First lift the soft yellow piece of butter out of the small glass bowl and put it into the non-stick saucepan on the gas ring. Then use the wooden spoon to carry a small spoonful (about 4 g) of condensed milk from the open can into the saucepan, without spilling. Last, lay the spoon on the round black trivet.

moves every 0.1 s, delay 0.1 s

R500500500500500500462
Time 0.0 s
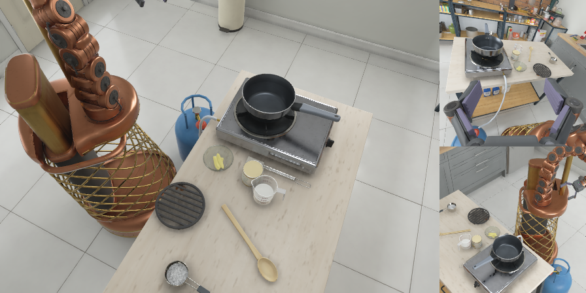C558 R441671514562530428433473431096e364631520

R505503494501501501500
R514509486503504502500
R523515476506507503500
R529519470507508505500
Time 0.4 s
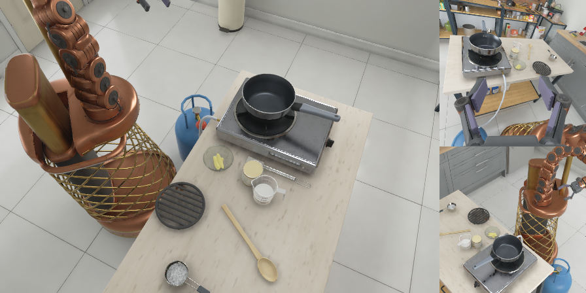C558 R445673510559534426430474433077e368631519

R531522465508508505500
R531524463508509505500
R530524462509509504500
R530525461509508503500
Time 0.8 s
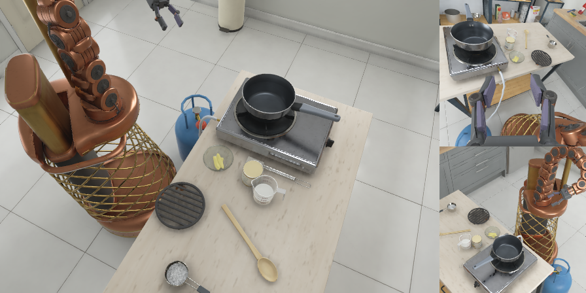C558 R458683495546546424424476440058e384628513

R528525460509508503500
R528526461508508503500
R526526460508508502500
R525527460509507501500e531504475
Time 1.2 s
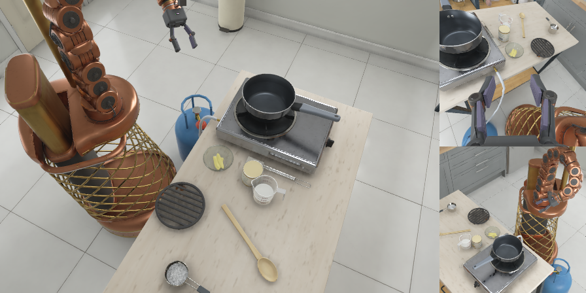C558 R470693478533557425417479448058e401628504

R523527458509507501500
R522527458508507500500
R521528458508507500500
R520528458508507500500
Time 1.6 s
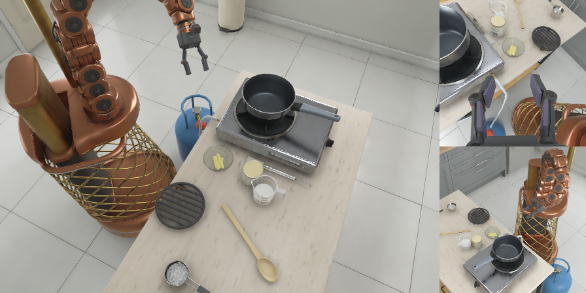C558 R479705460524566429412484456058e415630492

R519528457508506499500
R517529456508506498500
R516530456508507498500e524511467
R515530456507507498500
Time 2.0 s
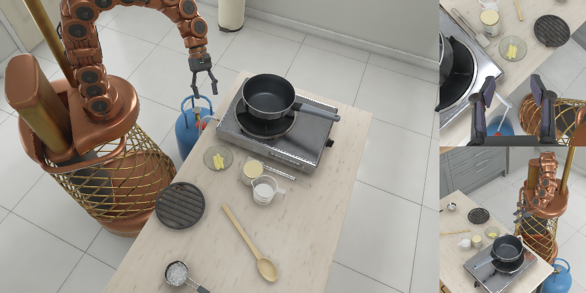C558 R487717442517574435407490464058e428634478

R514530457507506498500
R511530457507506498500
R511532458507506497500
R510533460506505497500
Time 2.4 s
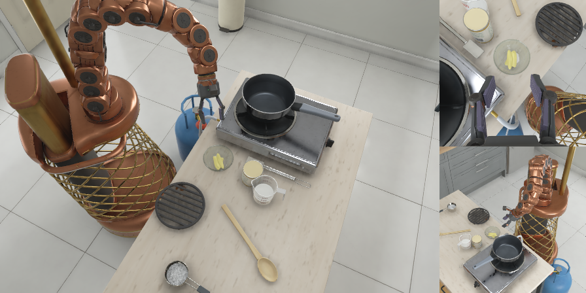C558 R493730424512580442404495473058e438640462

R508532465505504497500
R506531473503503497500
R504526482
R502518490501500499500
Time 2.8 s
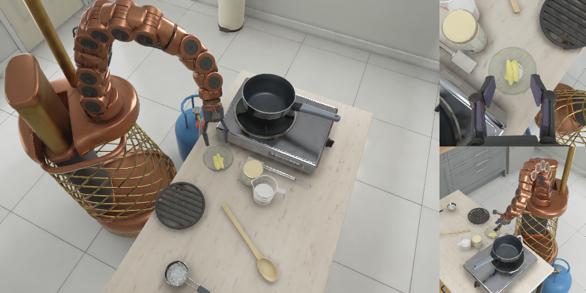C558 R496744410511584446402499480058e446648449

R501510496
hold
hold
hold
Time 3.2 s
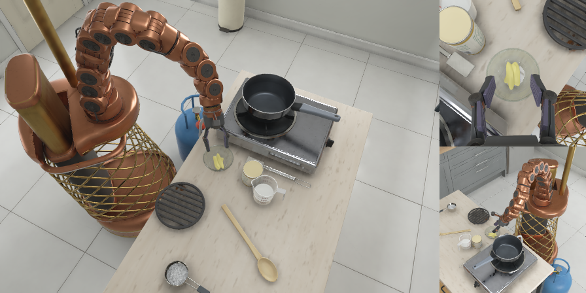C558 R496748409511584447402500479058e448651447

R500502500500500500494
R501510497500501500500e508506504
R502519494500502500500e514512503
R502526492500502500500
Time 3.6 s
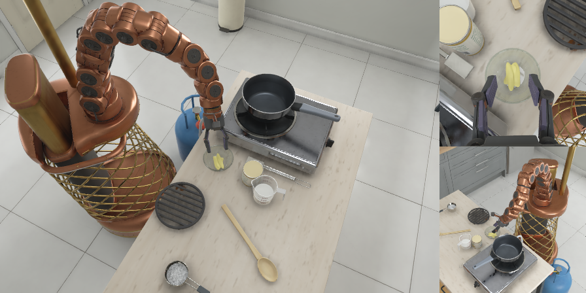C558 R496751408511584447402500480052e449652448

R503528491500502500500
R502526492
R501521493500501499500
R500513496
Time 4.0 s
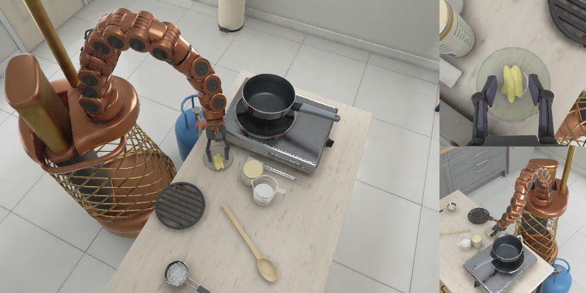C558 R497762404509584446401499483052e457660447

R500508498500500499468
R500504500
R500502501
hold
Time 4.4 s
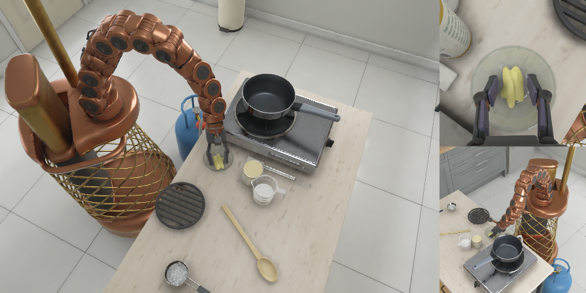C558 R497765403509584446401500483045e459663447

hold
R500500500500500500484
hold
hold
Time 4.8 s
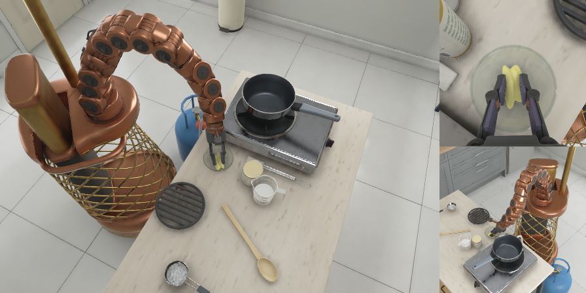C558 R497765404510584446401500483021e459663447

R500500500500500500493
hold
hold
hold
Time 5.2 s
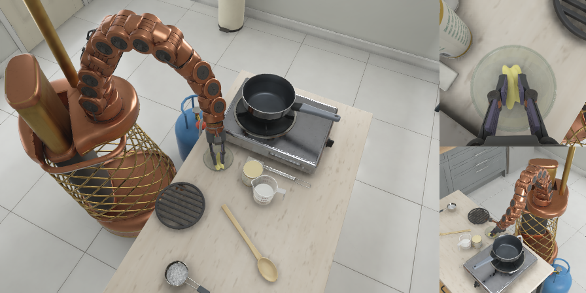C558 R497765404509584446401500483017e459663447

hold
R500494500500500500490
R500486500
R500476500500500500505
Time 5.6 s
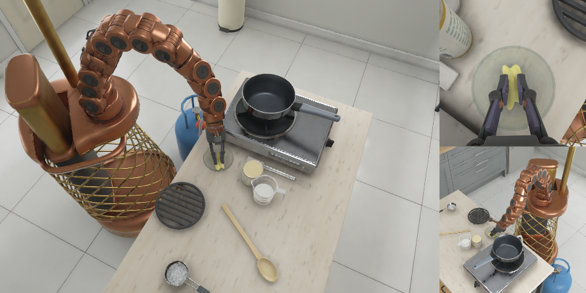C558 R497763404510584446401500483013e458662447

R501468501500499500500
R504461503500496501500
R508457505500493501500
R513454509500490500497
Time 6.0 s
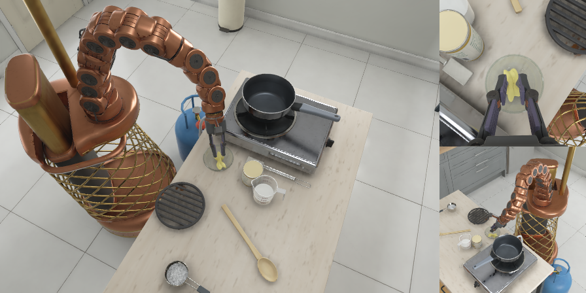C558 R498749405511584447402500479019e451654445

R512462509500490501500
R508482505500494501500e495491503
hold
hold
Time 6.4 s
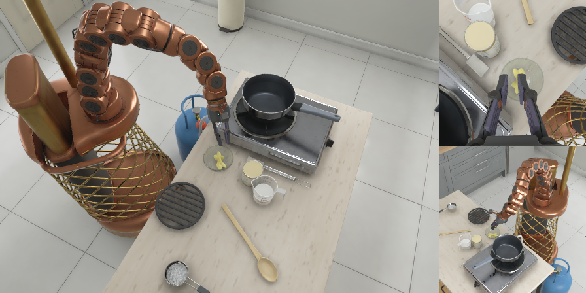C558 R502737407516584449405500469016e445647444

R500499500
R499503500500501500528
R496512501500503500500
R493522501500505500500
R491529501499506500500
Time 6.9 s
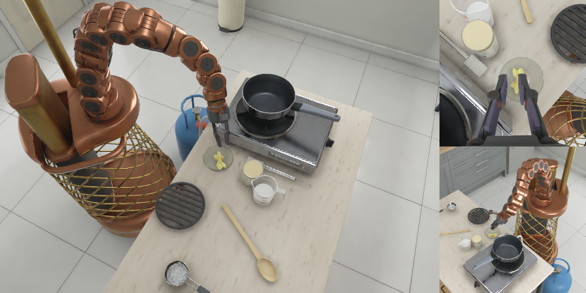C558 R501739407515584449404500471021e446648445

R491533499499506500500
R494532497500505500500
R498529495
R501525494
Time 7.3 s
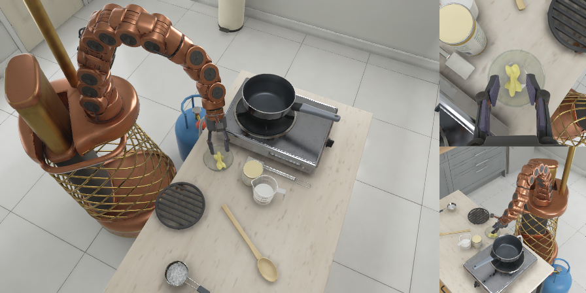C558 R498752407511584446402499479044e452654447

R501521494
R500517495
R500513497
R501509498
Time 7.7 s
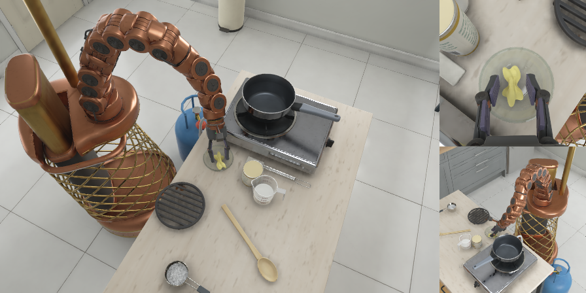C558 R498762404511584447402499479044e457661446

R500505499500500499471e504503504
R500504500
R499504501
hold
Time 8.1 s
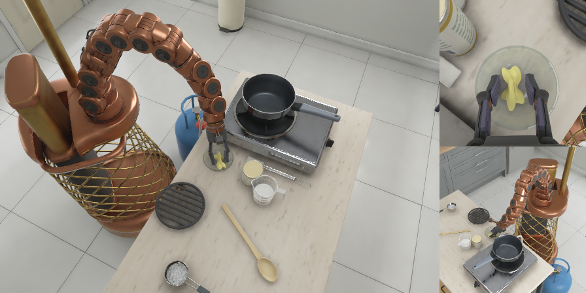C558 R499765404511584447402500479038e459662447

R500500500
hold
hold
hold
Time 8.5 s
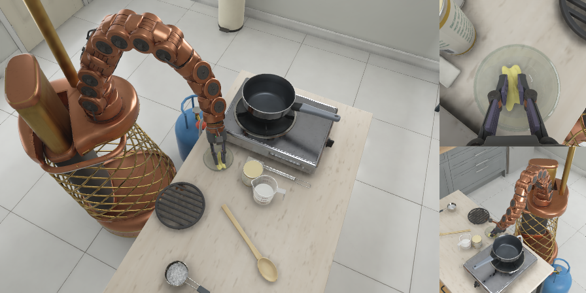C558 R499765404512584447402500479016e459663447

hold
R500500500500500500494
hold
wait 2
R500498500
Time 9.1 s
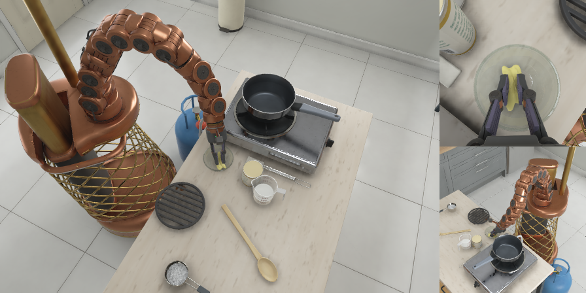C558 R499765404512584447402500479013e459663447

R500493500
R500485500500500500496
R500475500500500500490
R501466501500499501510
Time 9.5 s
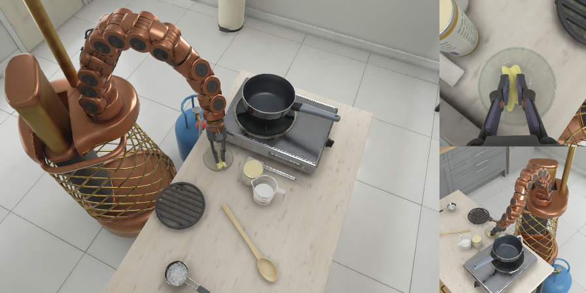C558 R499761404512584447402501479011e457660447

R505460503500496501500
R509457506500493501494
R513454509500490500495
R516454511500487501500e481478501
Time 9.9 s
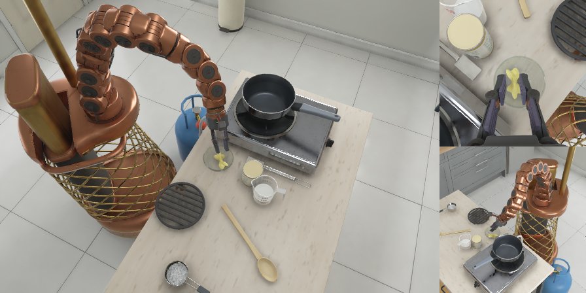C558 R501743406516584448404500471021e448651444

R512467509500489501500
R507485505
hold
R501500500
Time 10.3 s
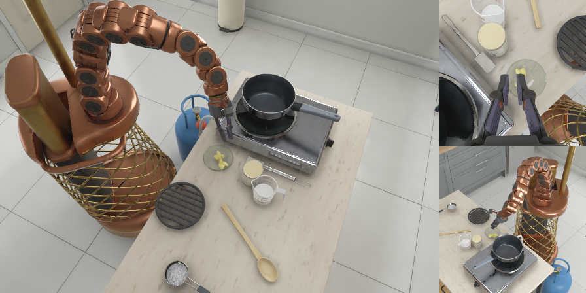C558 R505732409521585451408500460013e443645444

hold
R499503499502500501524
R497509498507501503500
R496514497511501504500
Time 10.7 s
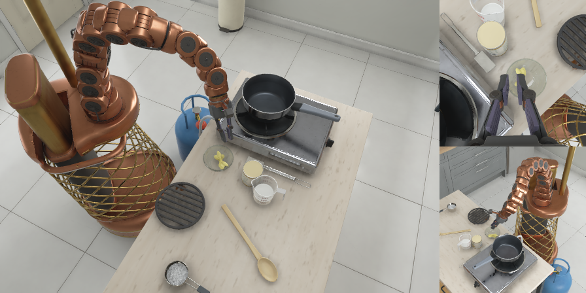C558 R505733409520586453408499460015e443645443

R494519497514501506500
R494521497516501507500
R494522496516502507500
R493523496516502506500
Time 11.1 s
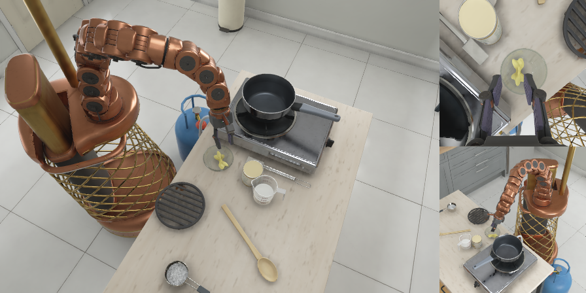C558 R502741407511596472407500462037e443651431

R494523496515501506500
R494524496513501506500
R496527498508501504500
R498527498504501502500
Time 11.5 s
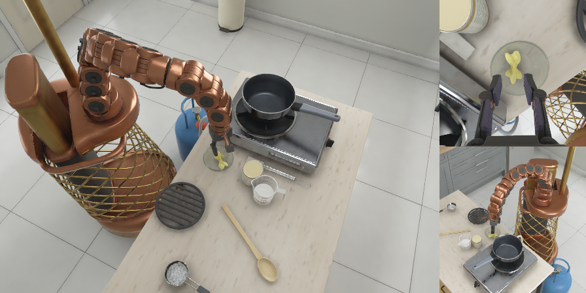C558 R500751406503600493407500464037e446661422

R499526499
R499523498
R498518499
R497512499
